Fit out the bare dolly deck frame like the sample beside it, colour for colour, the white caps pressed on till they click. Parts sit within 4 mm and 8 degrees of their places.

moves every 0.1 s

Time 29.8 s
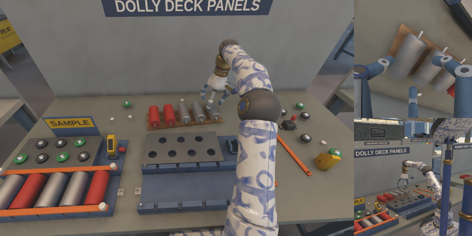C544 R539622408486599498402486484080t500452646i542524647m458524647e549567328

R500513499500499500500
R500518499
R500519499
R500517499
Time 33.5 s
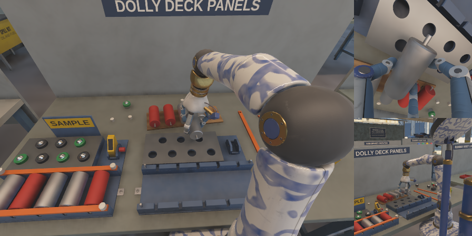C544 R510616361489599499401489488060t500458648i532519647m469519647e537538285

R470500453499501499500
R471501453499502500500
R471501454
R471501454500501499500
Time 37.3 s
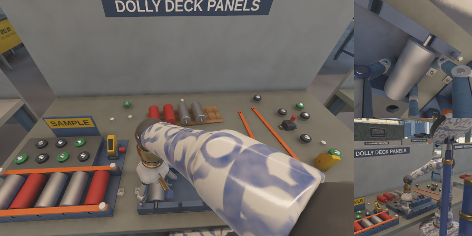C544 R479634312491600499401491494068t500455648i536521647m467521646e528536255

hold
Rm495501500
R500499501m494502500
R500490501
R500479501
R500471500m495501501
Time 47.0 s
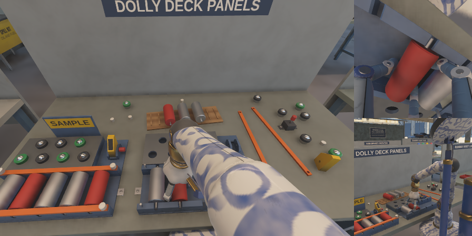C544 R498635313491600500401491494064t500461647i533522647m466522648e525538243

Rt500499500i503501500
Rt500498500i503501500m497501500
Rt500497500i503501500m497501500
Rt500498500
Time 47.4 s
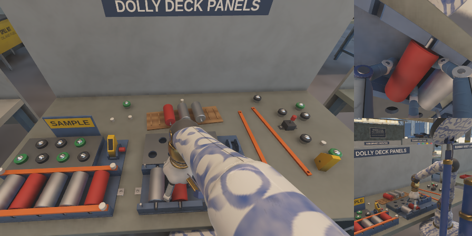C544 R498635313491600500401491494068t500459647i536523647m464523647e525538243

Ri501500500
Rm497501500
hold
Rm497501499
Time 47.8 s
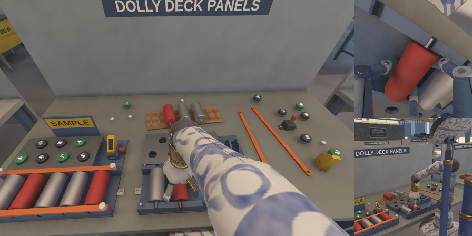C544 R498635313491600500401491494069t500458647i536523647m464523647e525538243

R500496501m496501499
R500486501
R500477501m496501500e495504488
R500472500t500499500m501500501
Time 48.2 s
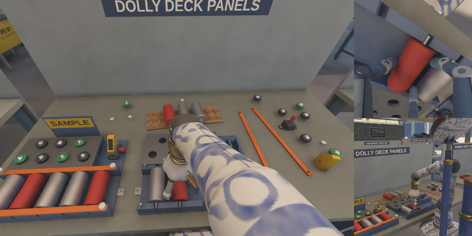C544 R498629313491600500401491494072t500458647i536523647m461524646e524539240

R501471503i500499500m502498501
R504475512m503498500
R506481526499499500500i500498500
R511487544499499501500
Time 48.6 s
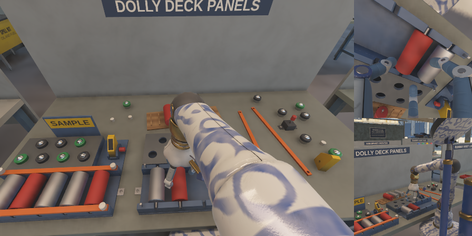C544 R500619318491600500401491493070t500457647i537522647m463522647e525538242

R515491557500498501500t500501500m500499500
R516494563500498501500
R516496564500498501500
R516499565501498501500
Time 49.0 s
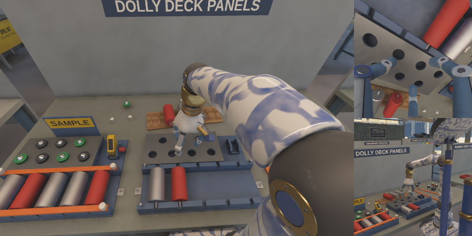C544 R506615344490599497401490490069t500458647i537521647m463521647e533535269

R516501565502498501500
R516502564501498501500
R516504564501498501500
R516505565501498501500
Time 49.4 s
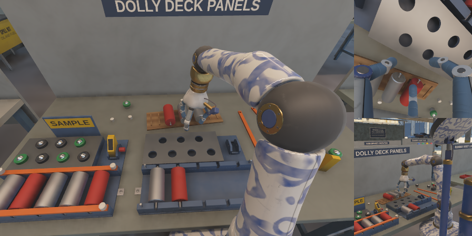C544 R513616372488599497402488487069t500458647i537521647m463521647e541542296

R515506564501498501500e514533558
R515507563502498501500
R513508556502498501500
R508509540
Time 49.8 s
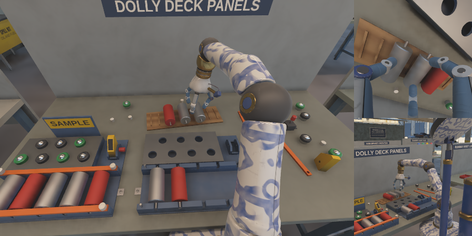C544 R519618398487599497402486484069t500458647i537521647m463521647e544558321

R505509524
R502508510
R500507503
hold
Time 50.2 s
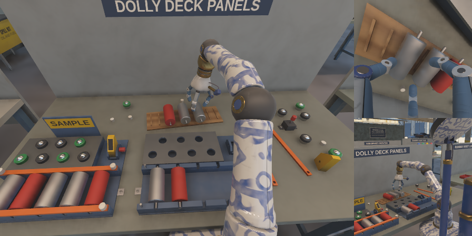C544 R521622405487599497402487484069t500458647i537521647m463521647e544564327

hold
hold
hold
R500506499t500499500i501501500m499500500
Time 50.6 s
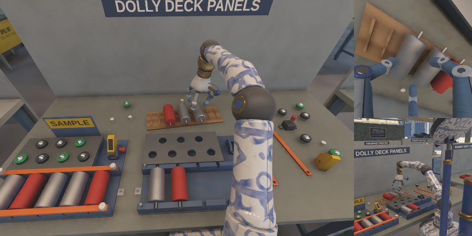C544 R521623405487599498402487484069t500458647i537521647m463521647e544564327

R500514498500499501500t500494500i505503500m496503500
R500518498
R501519499500500500500
R501517499m498501500
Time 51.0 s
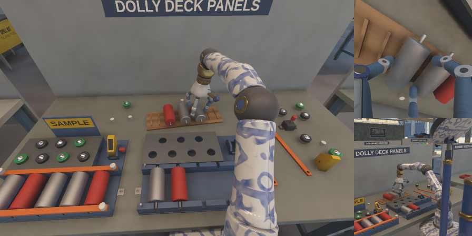C544 R521631404486599498402486483079t500452647i541524647m459524647e545564326

R500514500
R500509500
R500505500
hold
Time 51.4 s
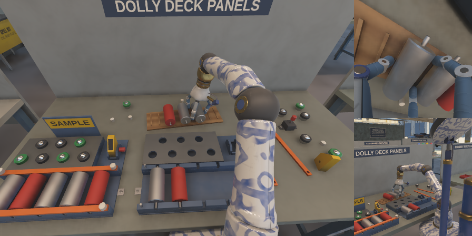C544 R521634404486599498402486483080t500452647i541524647m459524647e546564327

hold
hold
Rt500512500i492495500m508495500
hold
Rt500512500i492496500m507496500
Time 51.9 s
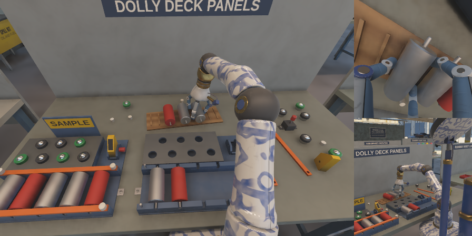C544 R521634404486599498402486483066t500459648i536521647m465521647e546564327

Rt500514498i496498500
Rt500516496i495496499m504497499
Rt500516496i494493499m506495499
Rt500517495i494490498m507491498
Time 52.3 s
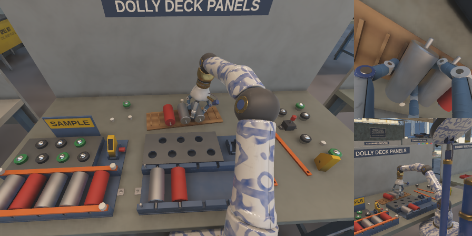C544 R521634404486599498402486483061t500463647i533522647m467522647e546564327

Ri494488498m506489498
Rt500517495m505488498
Ri495488498
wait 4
R500498499
hold
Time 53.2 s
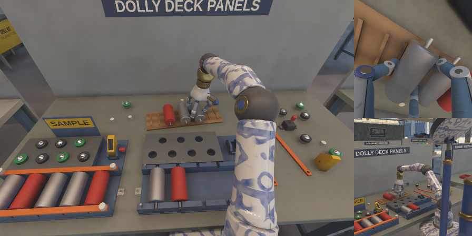C544 R521634404486599498402486483059t500463647i532521647m468521647e546564327

hold
R500498500
hold
R500497500
R501490500
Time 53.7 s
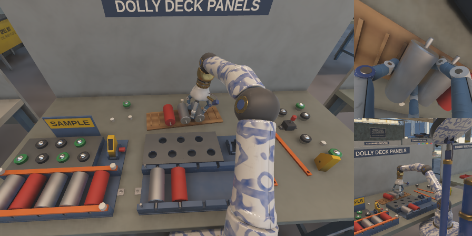C544 R521633404486599498402486483059t500463647i532521647m468521647e546564327

R500483500
R500478500
R500476499
R500477493
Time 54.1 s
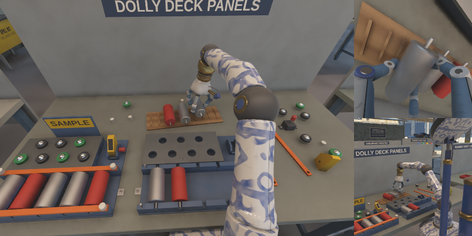C544 R521624404486599498402486483059t500463647i532521647m468521647e545563326

R499481485
R499485472500501500500
R498488461500502499500
R498490453
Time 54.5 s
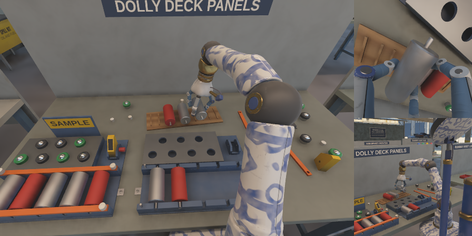C544 R520619390487599499402487485059t500463647i532521647m468521647e546553315

R497492451500501499500
R497494450499502499500
R497495450499502499500
R497496450
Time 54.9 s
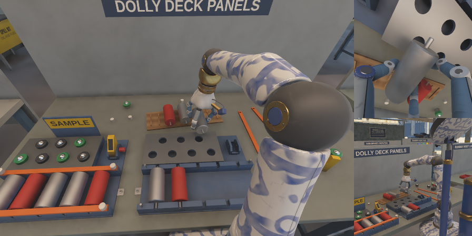C544 R519618372488599499402488487059t500463647i532521647m468521647e543541294

R497497450499501499500
R497499450499502499500
R497499450
R497500450499501499500
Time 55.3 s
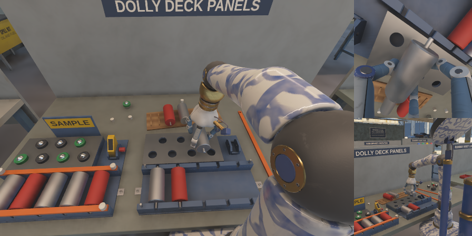C544 R518618347489599500401489489059t500463647i532521647m468521647e535535272

R497500451499502499500
R497501451
R497501450499501499500
R497502452499501499500e478512451
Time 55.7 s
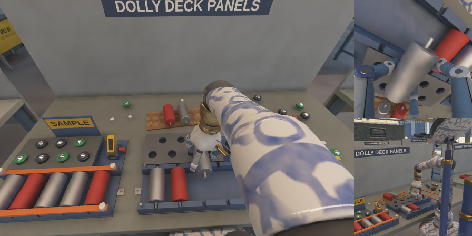C544 R517619326491600500401491492059t500463647i532521647m468521647e525537250

R497502457499501499500e486513456
R498503468499501499500e498509469
R499503480e502505481
R499504491499500500500
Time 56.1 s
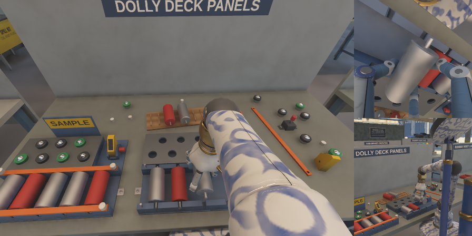C544 R516621314491600500401491493059t500463647i532521647m468521647e521541235

R500504498
R500502500
hold
hold
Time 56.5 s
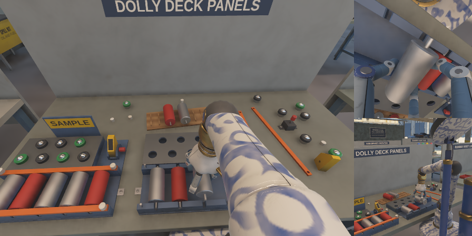C544 R516623313491600500401491493059t500463647i532521647m468521647e522541235

hold
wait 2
R501507501
R502516501499501500500
R501518501
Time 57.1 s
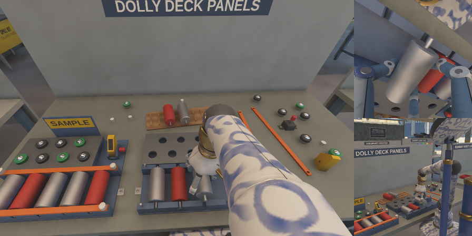C544 R516626314491600499401491494059t500463647i532521647m468521647e522540237

R500516500
R500513499
R500511499
R500508500
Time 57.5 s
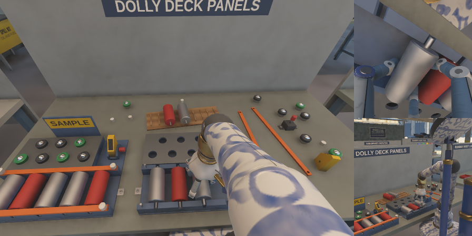C544 R516633314491600499401491494059t500463647i532521647m468521647e523539240

R500506500
hold
hold
hold
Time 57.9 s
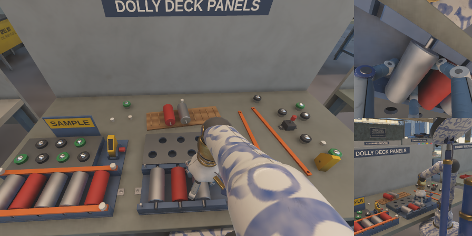C544 R516635314491600499401491494059t500463647i532521647m468521647e524539241

R500501500t500509498i497495499m502495499
Rt500499500i499500500m501500500
Ri501500500m499500500
Rt500499500i502500500m498501500
Rt500499500i503501500m497501500
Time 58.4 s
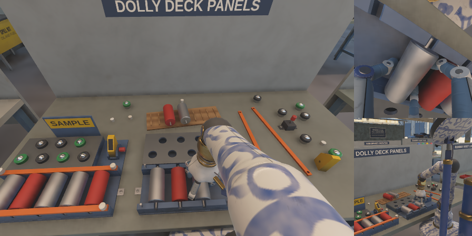C544 R516635314491600499401491494062t500461647i532522647m468522647e524539241

Rt500498500i504501500m497501500
Rt500496500i505502500m496501500
Ri503501500m497501500
R500498500i501500500
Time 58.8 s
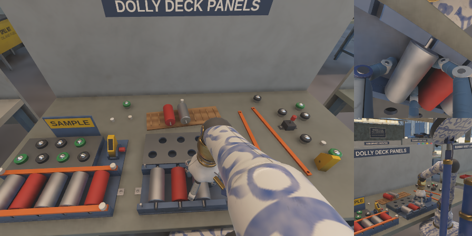C544 R516635314491600499401491494069t500457647i536523647m465523647e524539241

R500490500
R501480501m498501500
R501473501m499500500
R500472501t500501500i500499500m500499500e494504491
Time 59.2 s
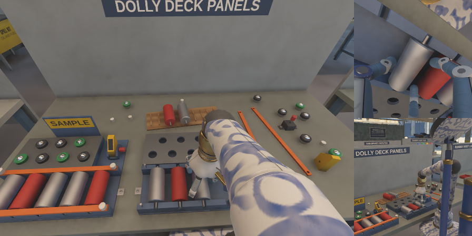C544 R516628314491600499401491494071t500456647i536523647m463524647e523540238

R499475508m500498500
R497480517500499500500t500501499i500499500
R496485532
R494488545500499501500m500499500
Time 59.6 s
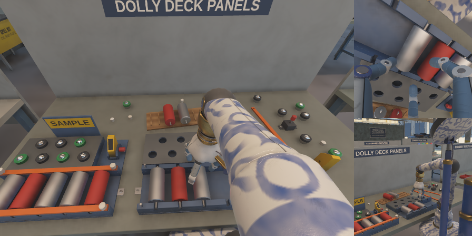C544 R515618322491600499401491493070t500457647i537522647m463522647e524538244

R493492552500498501500i500499500
R492495553500498501500
R492497553501498502500
R493499554
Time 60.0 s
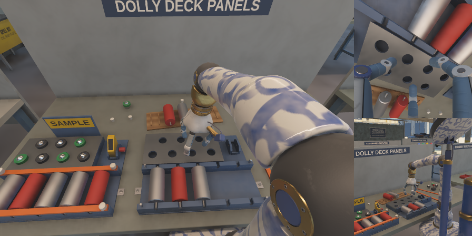C544 R512615344490599498401490491069t500457646i537522647m463521647e532535268

R492501553501498501500
R492503553501498501500
R492504554
R492505554502499501500
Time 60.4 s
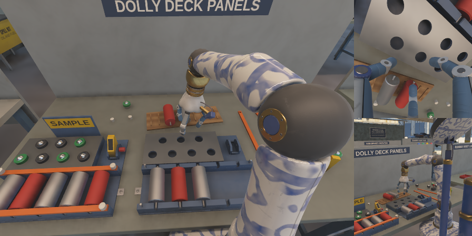C544 R509616364489599497401489488069t500457646i537521647m463521647e539540293

R492506553501498501500
R493506553501498501500
R493508553502498501500
R492509550502498501500
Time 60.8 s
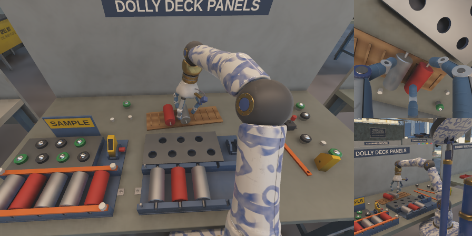C544 R505618387488599497402487486069t500457646i537521647m463521647e539553315

R494510537
R496509524
R498505511
hold
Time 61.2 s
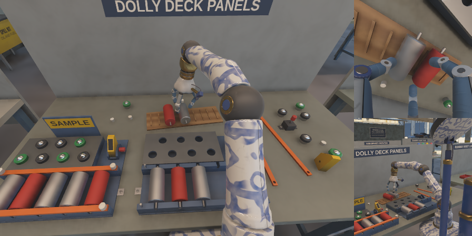C544 R503622401487599497402487484069t500457646i537521647m463521647e536563326

hold
hold
R500506501500499501500t500497500i502501500m498501500
R500513501t500495500i505503500m495503500
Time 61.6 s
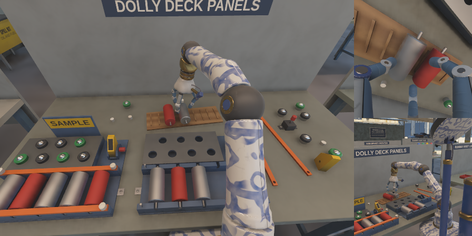C544 R503623402486599498402486484070t500457646i537522647m463522647e537563326

R500519500500499501500t500495500
R500520499
R500518499
R500514500
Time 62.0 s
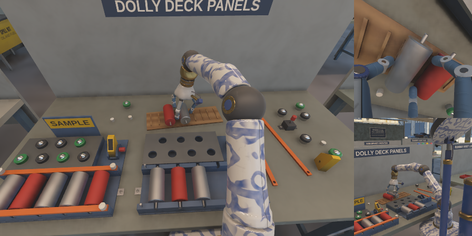C544 R503631402486599498403485483080t500452646i542524647m458524647e538563327

R500508500
R500504500
hold
hold
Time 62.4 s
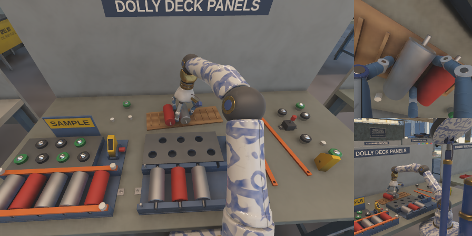C544 R503634402486599498403485483080t500452646i542524647m458524647e538564327

hold
Rt500511501i492495500m508495500
R500500500
Rt500511500i492495500m508495500
Rt500514498m504498500
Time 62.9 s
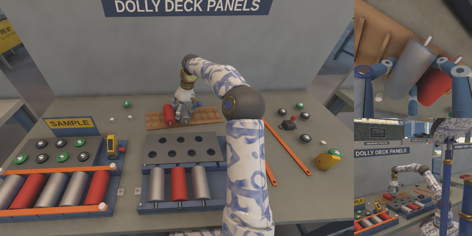C544 R503634402486599498402486483065t500458648i535520647m465520647e538564327

Ri496498499
Ri496496498m503497499
Ri496494498m504495499
Ri496492498m505493498
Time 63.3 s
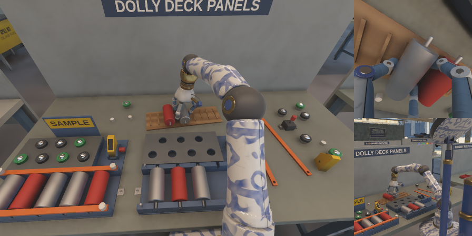C544 R503634402486599498402486483062t500461648i533521647m467521647e538564327

Ri496490498m506491498
Ri495489498m505490498
hold
hold
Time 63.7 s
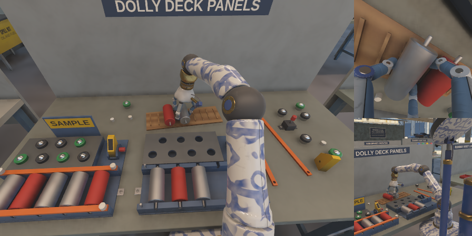C544 R503634402486599498403486483061t500459648i533519646m468519646e538564327

R500492500
R500484500
R500478499
R500476498
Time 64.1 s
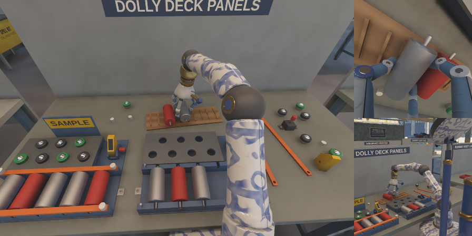C544 R503629402486599498403485483061t500459648i533519646m468518646e538563326

R502478493
R505482486500500499500
R510485474500501499500e511478476
R513488463
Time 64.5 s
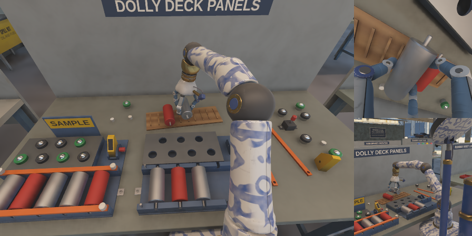C544 R505621395486599498402486484061t500459648i533519646m468518646e540557320

R516490455500502499500
R516492452
R517494452499501499500
R517495452499502499500
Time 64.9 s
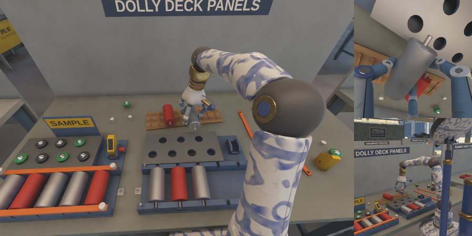C544 R511619378487599499402487485061t500459648i533519646m468518646e543543300

R517496452
R517497451499501499500
R517498452499501499500
R516498452499502499500
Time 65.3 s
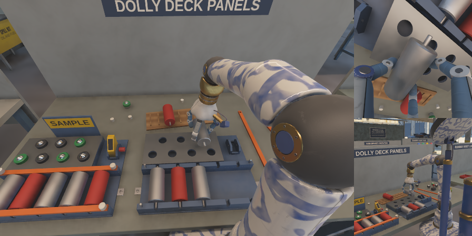C544 R519618358488599500401488488061t500459648i533519646m468518646e537536277

R517499452499502498500
R517500452
R516501452499501499500
R516501452499502499500
